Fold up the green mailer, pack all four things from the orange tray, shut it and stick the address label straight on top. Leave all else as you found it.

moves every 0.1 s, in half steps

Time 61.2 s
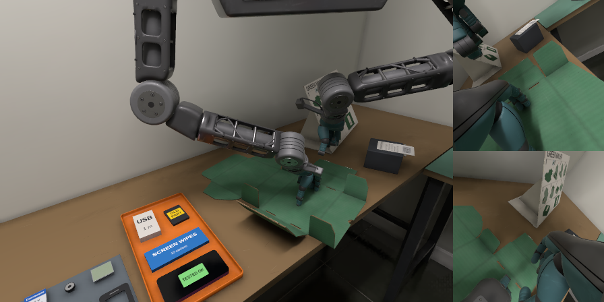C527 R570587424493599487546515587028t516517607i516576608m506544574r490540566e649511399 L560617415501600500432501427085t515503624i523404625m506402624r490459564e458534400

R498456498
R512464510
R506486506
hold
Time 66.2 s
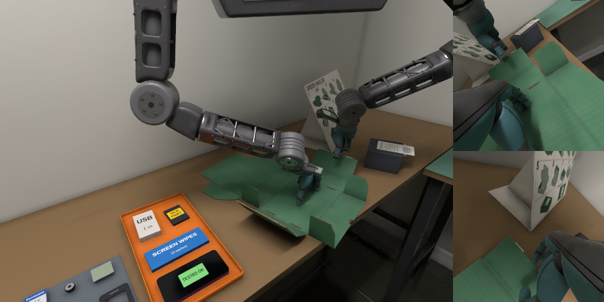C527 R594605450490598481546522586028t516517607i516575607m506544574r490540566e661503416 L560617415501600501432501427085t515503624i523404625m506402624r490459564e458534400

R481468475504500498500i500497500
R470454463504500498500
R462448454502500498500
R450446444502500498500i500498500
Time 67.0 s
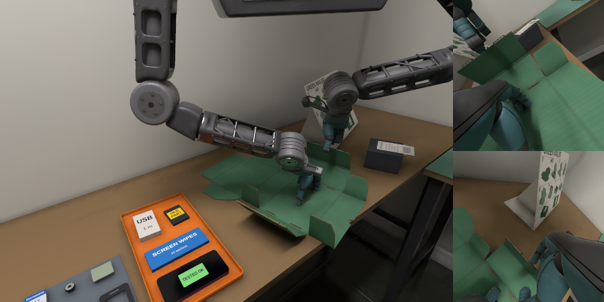C527 R575588430492599486546516587027t516517607i516575608m506544574r490540566e655507404 L560617415501600501432501427085t515503624i523404625m506402624r490459564e458534400

R439494435502500498500e450532458
R467476465e477512475
R498454498i500501500
R510462510
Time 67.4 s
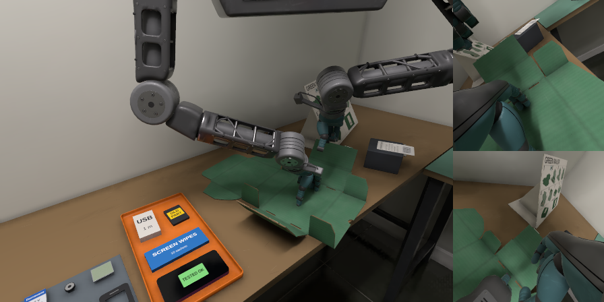C527 R570581424493599487546514587028t516517607i516576607m506544574r490540566e650510399 L560617415501600501432501427085t515503624i523404625m506402624r490459564e458534400

R504484504
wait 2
Ri500501501
Rt500499504i500504506m500500504
Rt503491512i501513514m499504522
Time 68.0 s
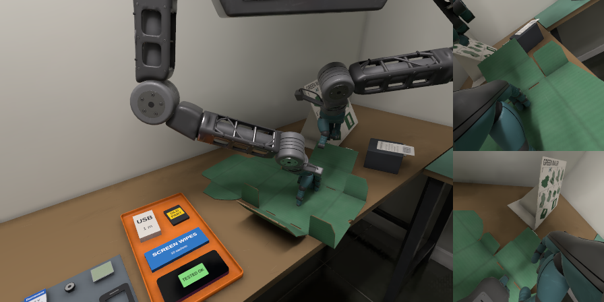C527 R570581424493599487546515587028t516517607i516577608m506544574r490540566e650509399 L560617415501600501432501427085t515503624i523404625m506402624r490459564e458534400

Rt500482516i502522516m499526543
Rt496477511i504523509m500552543
Rt498482505i506510503m501555525
Rt500489500i505505499m501532506
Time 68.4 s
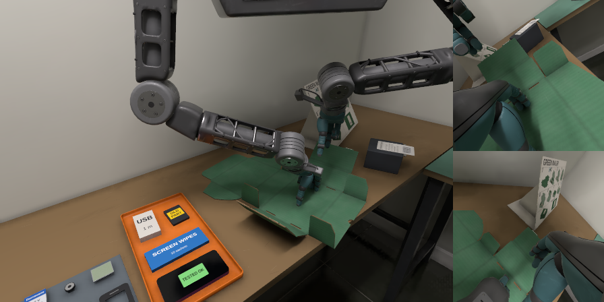C527 R570581424493599487546515587082t515495624i519604625m505581624r490540566e650509399 L560617415501600501432501427085t515503624i523404625m506402624r490459564e458534400

Rt500495499m501516499
hold
R502500500502500500500t499502501i501500500m500501500
R512500495504500500500
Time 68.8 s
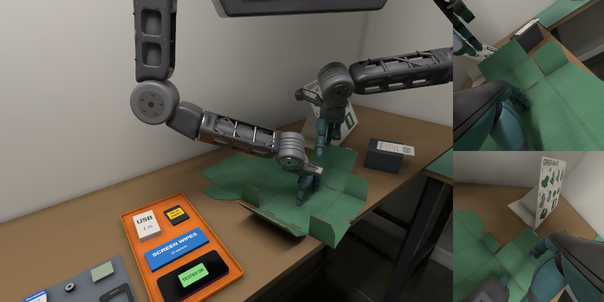C527 R570581424493599488546514587096t515488623i523602625m506606625r490540566e650509399 L560617415501600501432501427085t515503624i523404625m506402624r490459564e458534400

R524500489506502502500t500504501i501498500m500495500
R531500485506502502500t500504501i500499500m500497500
R531500487508502502500t500512503i500497501m500494501r500500498
R529502487508504502500t500504500i500502498m500496500r500500501
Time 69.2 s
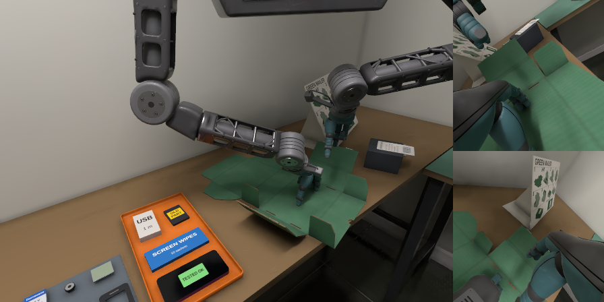C527 R575581422492599491547512587091t515493624i523597627m506601625r490540566e655504399 L560617415501600501432501427085t515503624i523404625m506402624r490459564e458534400

R531502487506504504500t500501499i500503498m500495500r500500501
R531502487506502504500t500498498i500503498
R531504485508502502500t500502499i500497498m500495500
R529506485508502502500t500503501i500500499m500498500
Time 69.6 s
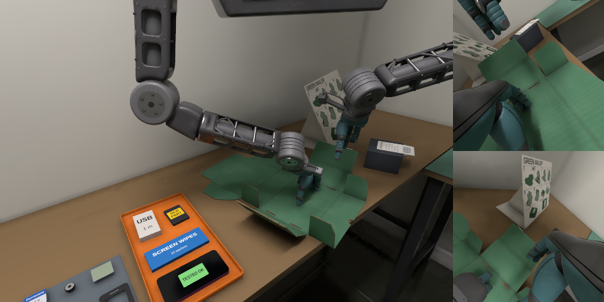C527 R581581420489599496549508587084t515497624i523596627m506596625r490540566e660499400 L560617415501600501432501427085t515503624i523404625m506402624r490459564e458534400

R529506485506502502500t500513502i500501500m500494500r500500498
R531508487506504502500t500505500i501501499m500496500r500500499
R529510487508504502500t500504499i500493499m500495500r500500501
R527512487508502502500t500498499m500496500r500500501
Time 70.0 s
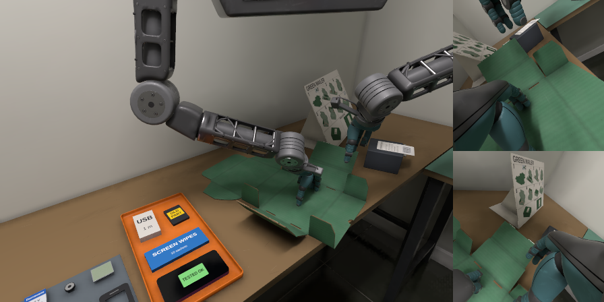C527 R588583417487599503551504586070t515506625i524592626m506589625r490540566e663495401 L560617415501600500432501427085t515503624i523404625m506402624r490459564e458534400

R527514485506502502500t500502499i500492499m500495500
R527516487506502502500t500504500i500497500m500496500
R525518487508502502500t500505500i500496500m500495500
R522520489508502504500t500505500i500495500
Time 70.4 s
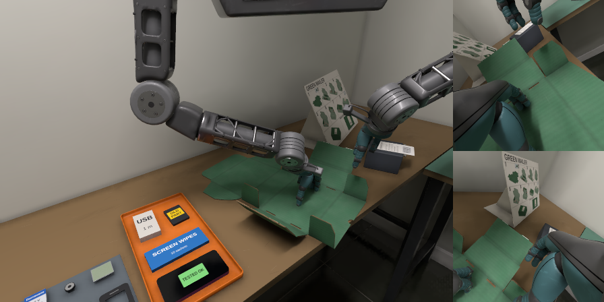C527 R593586414485599508552501586061t515509624i523586626m506583625r490540566e664493402 L560617415501600500432501427085t515503624i523404625m506402624r490459564e458534400

R520522489506504504500t500504500i500496500m500495500
R518524489506504502500t500504500i500495500
R516526489506502502500t500504500i500495500m500495500e494510500
R512528491508502502500t500504500i500495500m500496500
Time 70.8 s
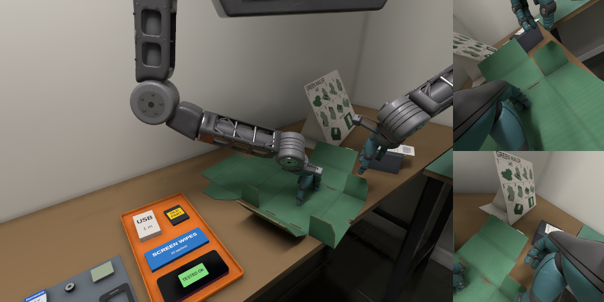C527 R597591412483598513554498584050t515514624i523579626m506578625r490540566e664493401 L560617415501600501432501427085t515503624i523403625m506402624r490459564e458534400

R510528494508502502500t500504500i500496500
R504518496504502502500m500498500
Rt500510499i500494499m500494499r500500498
Rt500502500i500498500m500498500r500500499
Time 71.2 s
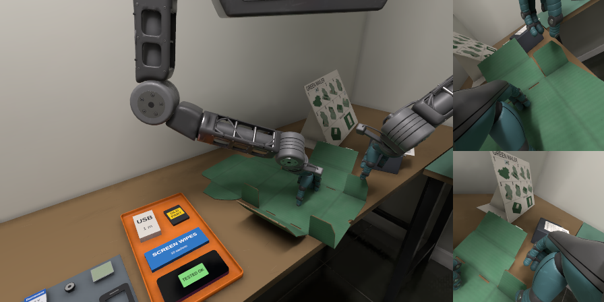C527 R598595411482597516555496584039t515519624i523574625m506573625r490540566e662495400 L560617415501600501432501427085t515503624i523404625m506402624r490459564e458534400

R500500500t500499500i500501500m500502500r500500501
R500502500t500499500i500501500m501500500r500500501
R500512500t500505500i500497500m500497500r500500499
R500524500t500504500i500496500m500496500r500500501
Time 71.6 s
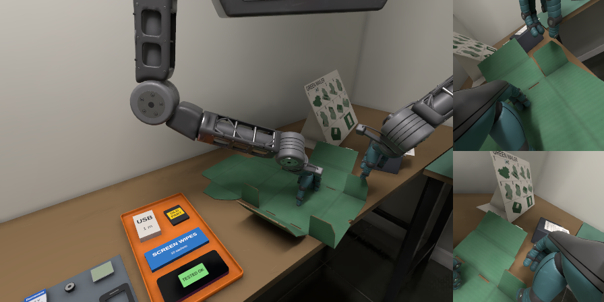C527 R598596411482597516555496584036t515521624i523573625m506572625r490540566e662495400 L560617415501600501432501427085t515503624i523404625m506402624r490459564e458534400

R500532500t500506499m500497499r500500499
R502532500t501515497i500493499m500493498r500500497
R502532500t500502500i500498500m500499500r501500500
R500530502500502500500t501511498i499493499m500494499r500500499
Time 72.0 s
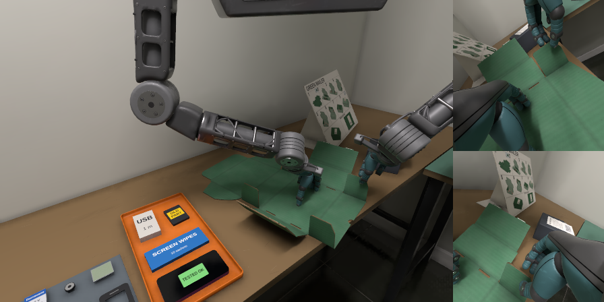C527 R599602411482597516555496584019t516532623i523567625m506566624r490540564e660499399 L560617415501600501432501427085t515503624i523404625m506402624r490459564e458534400

R500520502t500498501i500499500m500500501r500500502
R500506500t501509498i500495499m500495499r499500499
Rt499492502i501503501m500502501r500500502
Rt499499502i501498501m500497501
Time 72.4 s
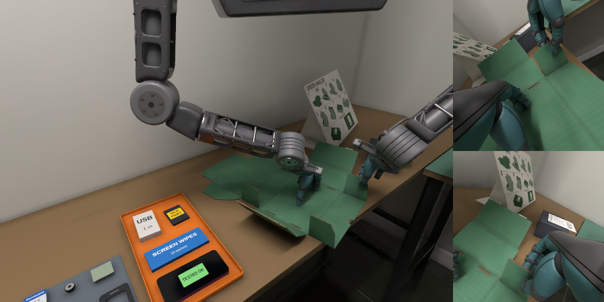C527 R599605412482597517555496583012t516536622i523563624m506564624r490540564e658500399 L560617415501600501432501427085t515503624i523404625m506402624r490459564e458534400

Ri500498501
Rt500504500i500495500m500496500
Rt500505500i500494500m500495500
Rt500505500i500494500
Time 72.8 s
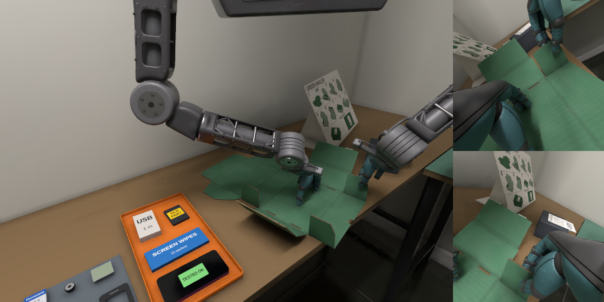C527 R599605412482597516555496583012t515534624i524561626m506561625r490540566e658500399 L560617415501600501432501427085t515503624i523404625m506402624r490459564e458534400

Rt500504500i500494500m500495500
Rt500505500i500494500m500495500
Rt500505500i500497500m500495500
Rt500500499i500499499m500495500
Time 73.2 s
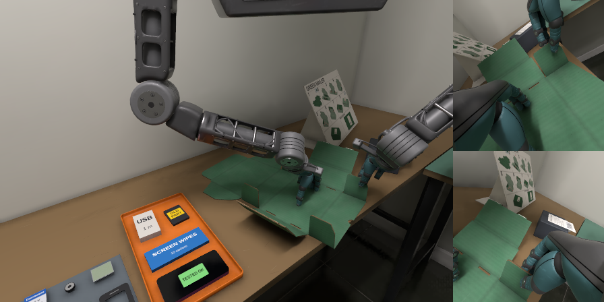C527 R599605412482597516555496583002t515538625i524555627m506555625r490540566e658500399 L560617415501600501432501427085t515503624i523404625m506402624r490459564e458534400

Rt501514495i498491497m500496498r500500499
Rt503526488i496484494m499491494r500500497
Rt504536481i495480491m499487491
R498500502t504534482r500500497
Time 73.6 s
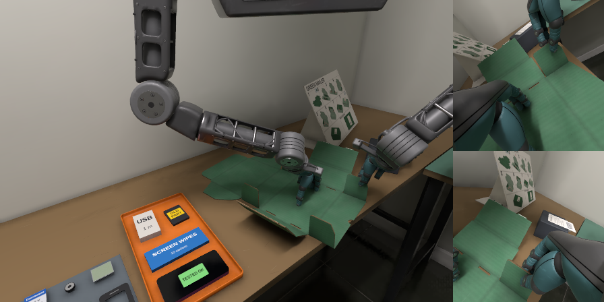C527 R598605412482597516555496583000t516541624i523554626m504551624r490540564e658500399 L560617415501600501432501427085t515503624i523403625m506402624r490459564e458534400

R492492508498500496500i495480490r500500497
R479482517494500494500r500500497
R463478526490498492500r500500497
R449480534489498488500t503534482i493481491m503490494r500500497
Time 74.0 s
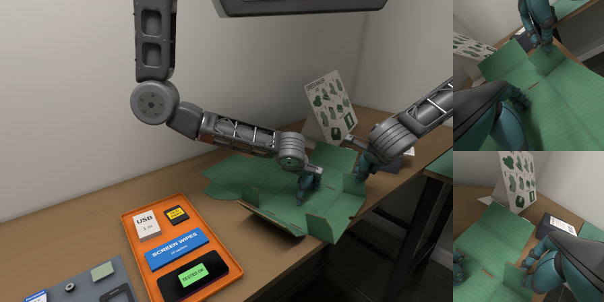C527 R595602414486598512555497583000t516540624i526553626m502549622r490540560e658501399 L560617415501600501432501427085t514503624i523404625m506402624r490459564e458534400

R438486545485500485500
R434496555483500483500m503491496r500501498e460548504
R438512557483500481500
R442524554483500481500
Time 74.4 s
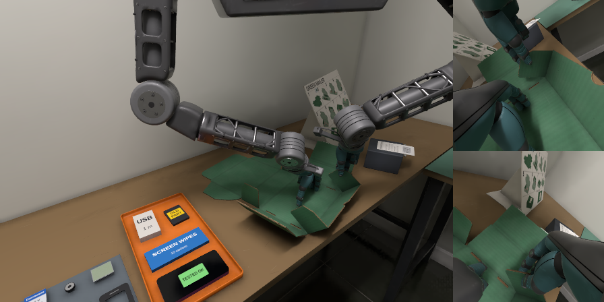C527 R585602423500600500555500584000t514540624i526553626m505551623r490541557e650509398 L560617415501600501432501426085t514503624i523404625m505402624r490459564e458534400

R452534546483500483500t505535482i493480491m500490495r500501499
R462536536487498487500
R492508510496498496500
R517478485504500504500t505527488i496485493m499492497r500501499
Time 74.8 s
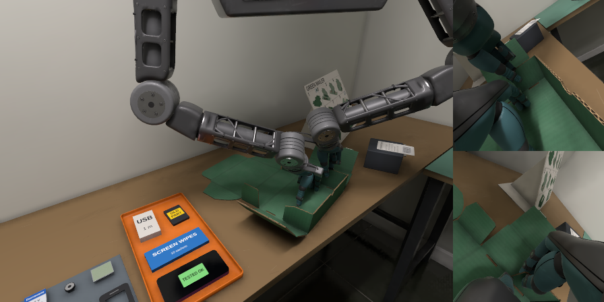C527 R578606428510599490555503584000t513540624i523553626m506551623r490542556e641517399 L560617415501600500432501427085t515503624i524403625m506402624r490459564e458534400

R521472483t502510497i499495498m500497499r499500500
R508484492t500499500i501501500m500500499r500499500
R498490500t500498500i501503500m500503499r500499501
R498492502t500501499i501500500m500500499
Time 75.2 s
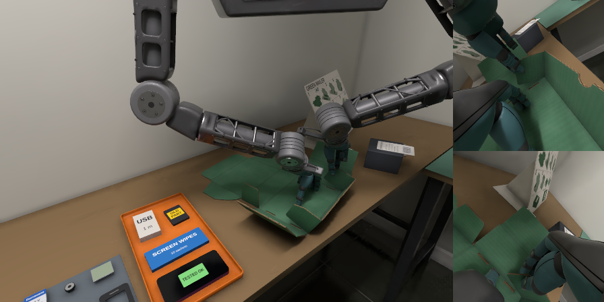C527 R581602426508599492555502583002t513537625i523555626m506553623r490542556e645514398 L560617415501600501432501427085t515503624i523403625m506402624r490459564e458534400

R500494500t501500499i501502500m500501500
R496492504t501495500i500507500m500506501r500500501
R473480527496498498500t501491500i500513500m500510501r500499504
R446468554490498498500t501495500i500506499m500506501r500499505e465534519
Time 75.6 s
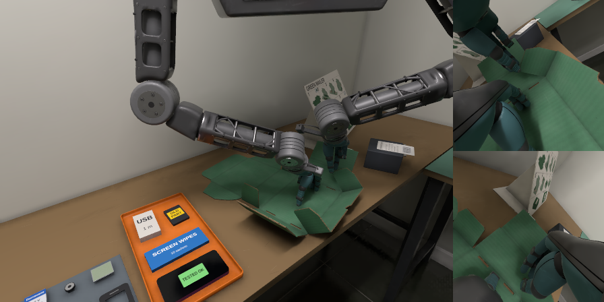C527 R579600428508599492555503584012t514533624i524562626m506559624r490541558e644514398 L560617415501600501432501427085t514503624i523403625m506402624r490459564e458534400

R431470569488498495500t501493500i500506499m500507501r500499506e447548526
R429480573488498495500m500506501r500500505e433552529
R429494573488500495500t501494500i500504500m500506500e423552533
R427504575488500495500t500495500i500505500m500506500r500500502
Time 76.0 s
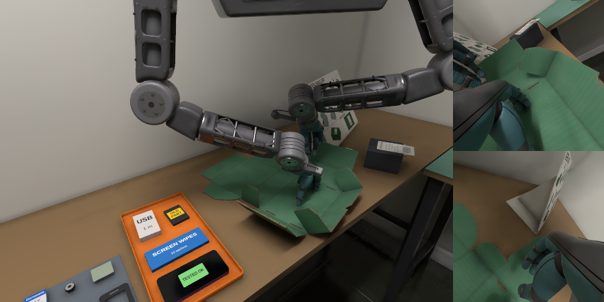C527 R565595442511598483554508584026t515527624i524567625m506567625r490540565e631525404 L560617415501600501432501427085t515503624i523403625m506402624r490459564e458534400

R427512575488498493500
R433518569488498495500t500501500i500499500m500499500
R458526544m500498500
R485532515498500500500t500505500i500496500m500496500
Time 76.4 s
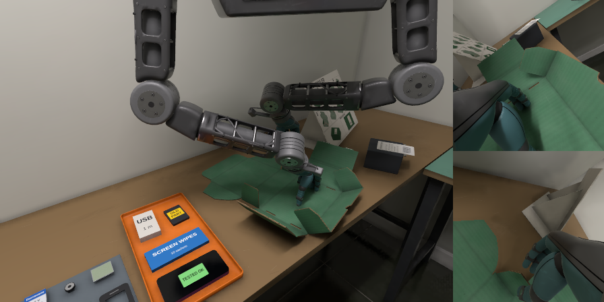C527 R552598455515596476554513583030t515525624i524569625m506569625r490540566e615532412 L560617415501600501432501427085t515503624i524403625m506402624r490459564e458534400

R502534498t500503500i500499500m500499500
R502532498t501512497i499495499m500495498r500500498
R500520500t500503500i500498500m500498500r500500499
Rt501510498i499494499m500495499r500500498
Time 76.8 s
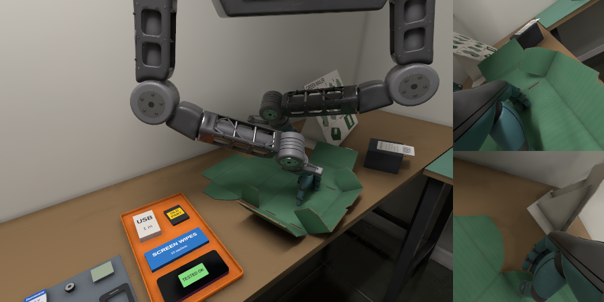C527 R552605456515596476554513583017t515533623i523565625m506565624r490540565e614533412 L560617415501600501432501427085t515503624i523403625m506402624r490459564e458534400

R500500500t500498501i500501501m500501501r500500501
Rt500506498i500497499m500497499r500500499
Rt499499502i501497501m500497501r500500502
hold
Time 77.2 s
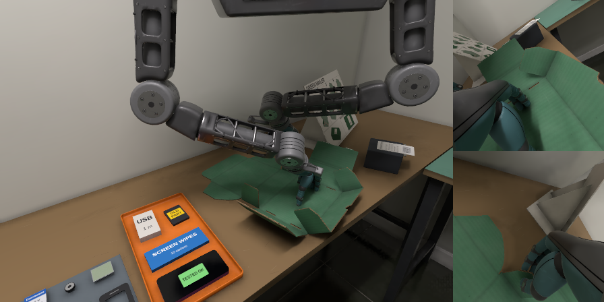C527 R552605456515596476554513583010t515537623i524562625m506562624r490540565e614533412 L560617415501600501432501427085t515503624i523403625m506402624r490459564e458534400

Rt500499502i500497501m500497501
Rt500504500i500494500m500496500
Rt500505500i500494500m500495500
Rt500505500i500493500m500495500
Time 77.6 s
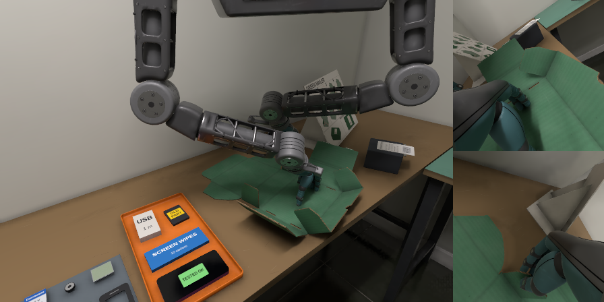C527 R552605456515596476554513583005t515537625i524557626m506558625r490540566e614533412 L560617415501600501432501427085t515503624i523403625m506402624r490459564e458534400

Rt500500499i500498499m500495500
Rt500500499i499499499m500495500
Rt501515495i498491497m500496497r500500499
Rt503528489i496485495m499491494r500500497
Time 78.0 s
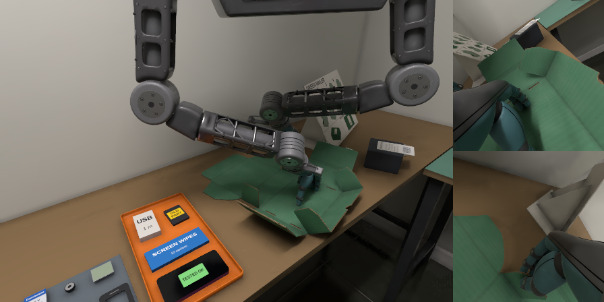C527 R552605456515596476554513583000t515539624i524555626m506552625r490540566e614533412 L560617415501600501432501427085t515503624i523403625m506402624r490459564e458534400

Rt504536482i495480491m499487491
R500498498502500502500r500500497
R506492492512500510500t504533483i495479490r500500497e532492493
R513488485521498519500r500500497
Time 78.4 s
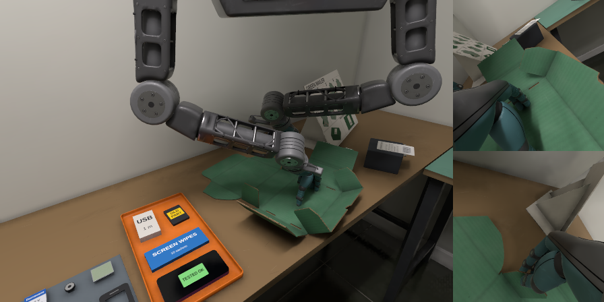C527 R552605455512597479554511584000t516541624i525555626m505551624r490540562e616532412 L560617415501600500432501427085t515503624i524403625m506402624r490459564e458534400

R517486483521498521500r500500497
R513490485517500519500
R510494488517500517500t502533482r500501497
R511494486517500517500
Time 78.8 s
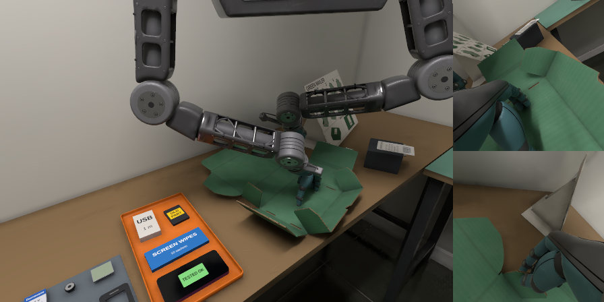C527 R555603453498600494552506585000t517541624i525555626m505551624r490541559e627528408 L560617415501600500432501427085t515503624i524403625m506402624r490459564e458534400

R515492479521500519500
R519490467525500523500m500488493r500501499
R528492459529500525500
R538496458531500525500
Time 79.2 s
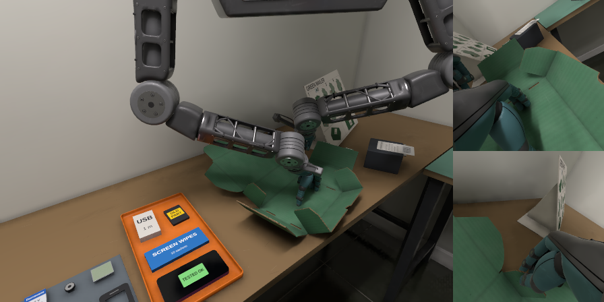C527 R558601449483598511552499585000t518541624i526555626m509552624r490542557e637522403 L560617415501600500432501427085t515503624i524403625m506402624r490459564e458534400

R542502456529500523500t499533482m496488493r500501499e550462490
R544508456523500519500e540468494
R542518456517502515500e526478493
R538522460514502509500 L488520495
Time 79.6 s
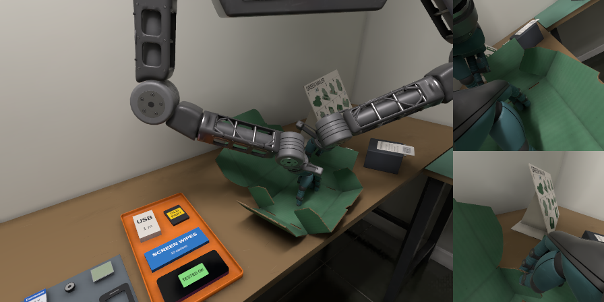C527 R564601443470591528553492584000t518541624i526555626m509552624r490543556e645515401 L560617415501600500432501427085t515503624i524403625m506402624r490459564e458534400

R525518469508500502500 L488504495
R513512485 L486486493t500497501i500503500m500504502
L481478483498500508500t500498500i500502500r500501502
L477474467502500506500t500497500i500504500m500505500
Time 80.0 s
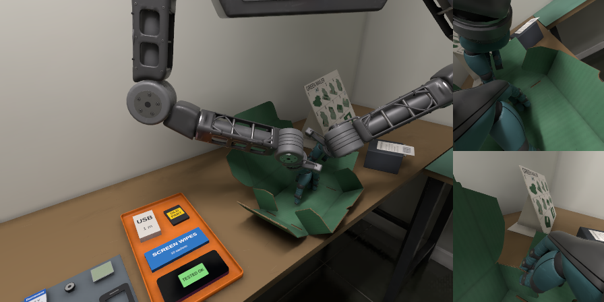C527 R568602439467588533554489583000t518542624i526555626m509552624r490543556e646514401 L558614414498600499432498427081t515501625i524405625m506405625r490460565e456533399

L476472459506500506500t500494501m500502500r500500501e479492481
L476466459506500506500t500496500i500504500m500504500e481492483
L482462463506500506500t500491501i500504501m500504500r500500499
L488460463506500506500t500499499i500505500m500504500r501500500
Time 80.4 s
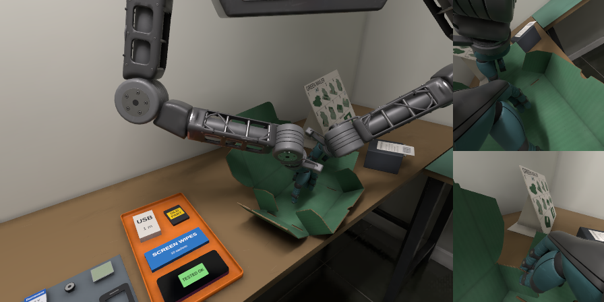C527 R568602439467588533554489583000t518542624i526555626m509552624r490543556e646514401 L553608406494600503432498427070t515495625i524410626m506409625r490460566e451532395

L491458466508500506500t500499500i500502500m500502500r501500500
L493456466508502506500t500489500i500506500m500506500r500500498
Rt498532483 L496458464506502506500t500498500i500501500m500502500r499500500
L498460462506500506500t500489499i500506500m500506499r499500498
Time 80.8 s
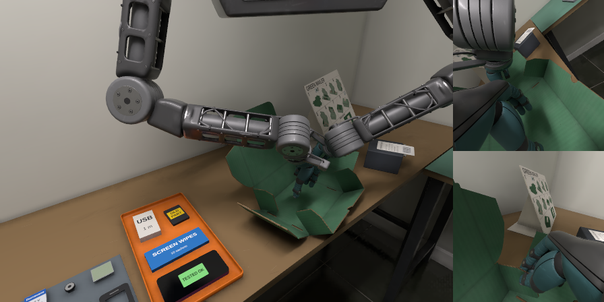C527 R568602439467588533554489583000t518542624i526555626m509552624r490543556e646514401 L551600400490599508432499427059t515488625i524415626m506414625r491460565e450530390

L500462460508500506500t500501500i500503500m500504500r500500501
L500464458508500506500t500494499i500504499m500505499
L500470454506500504500t500501500i500503500m500503501e509496478
L500476450506500504500t500493499i500503500m500503500
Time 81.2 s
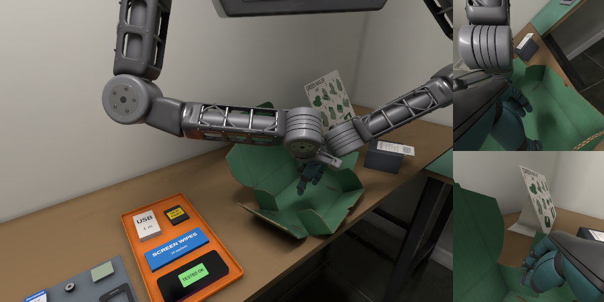C527 R568602438467588533554489583000t518542624i526555626m509552624r490543556e646514401 L551591391486598513432500427049t515484624i524420625m506420625r490460566e451529384

L498486446506502506500t500499500i500504500m500504500
L500496444506502506500t500493499i500504499m500504499r500500499
L500508446508500506500t500499500i500504500m500504500r500500501
L500516450506500506500t500492499i500504500m500504500r500500499
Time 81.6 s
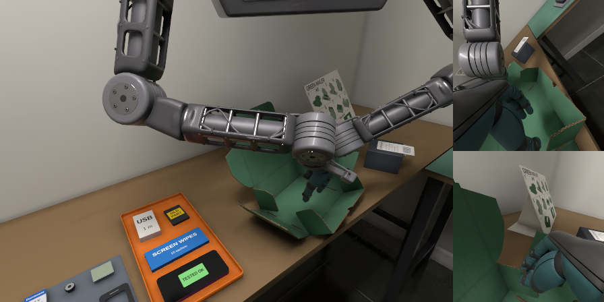C527 R568602438467588533554489583000t518541624i526555626m509552624r490543556e646514401 L551590380482597518432501427040t515479624i523424625m506424625r490460565e455528378

L499514468t500501501i500502501m500502501r500500501
L499506488502500500500t500493499i500503499m500503499r500500499
Rt497532483i493480491m496489494 Lt500504501i500499500m500499500r500500501
Li500499500
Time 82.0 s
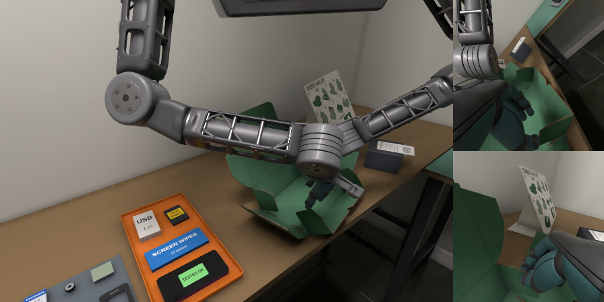C527 R568602439467588533554489583000t518542624i527555626m507552624r490543556e646514401 L550591376481596520431501427033t515475624i523428625m506427625r490460565e457527376

L500502500t500502501m500499501
L500512498t500495499i500502500m500502500r500500499
L502522496t500496500i500504500m500504500r499500500
Rt495533482m503490494 L502528494498498500500i500504500m500505500r499500500
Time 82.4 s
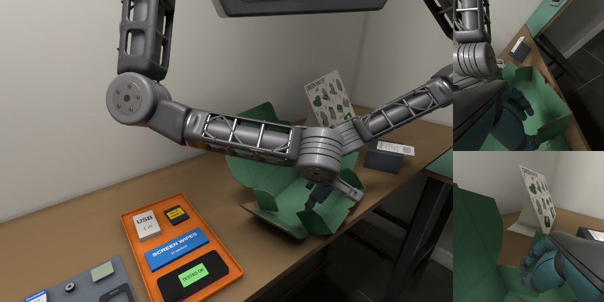C527 R568602439467588533554489583000t519541624i528554626m502550624r490543556e646514401 L551594376481596520431501427032t515475624i523428625m506428625r490460566e457528377

L502530492t500497500i500501500m500502500r500499500
L502530492t501485496i499506499m500506498r501500498e516506507
Rt494533482m499491495 L502526494t500497499i500501500m500502500r501500500
L500516498t501489497i500506499m500507498r500500499
